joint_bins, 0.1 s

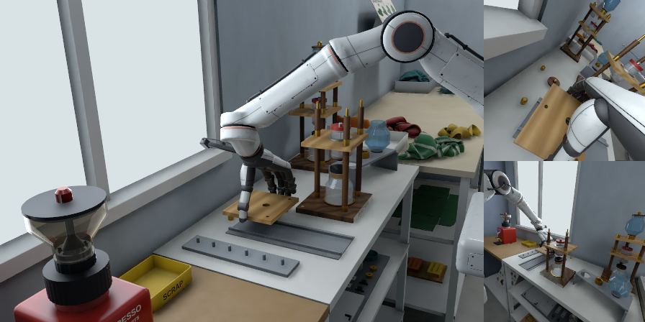R joints -18 47 77 -62 87 100, 697 71 74, 0 0 -100, -1 -100 0, 136, tips 24 -28 168, 30 158 172, 6 157 174, -18 157 169, -39 147 146. Torso joints 531. Base. Camera 121 1099 593, 50 -81 -31, -86 -51 -5

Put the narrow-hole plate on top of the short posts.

129 120 129 126 134 120 255 128 128 128 128 128 128 128 128 128 128 128 128 128 128 128 128 128 128 128
